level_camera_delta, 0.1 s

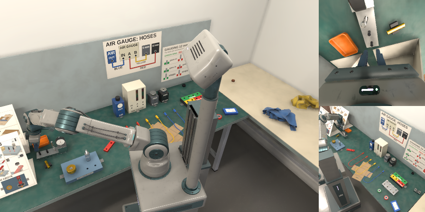R -661 1024 862, -19 98 -6, 31 0 -95, 24. Base. Camera 1908, 2 63 77, 100 -3 0

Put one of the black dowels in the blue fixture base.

R500529499
